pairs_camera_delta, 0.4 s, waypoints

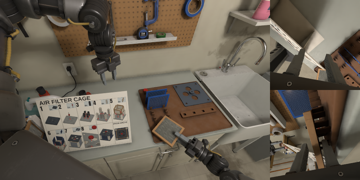R 226 250 685, -75 -46 48, 2 71 70, 31. L -119 -48 586, -1 69 72, 74 -48 47, 44. Base. Head 25 46. Camera 1589, 0 -70 -72

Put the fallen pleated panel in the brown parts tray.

R: position x=+0 y=+1 z=+1 grip=-31 | L: position x=+0 y=+0 z=+0 | base forward=+0 left=+0 turn_left=+0.0 | head pan=-0.1 tilt=+0.1
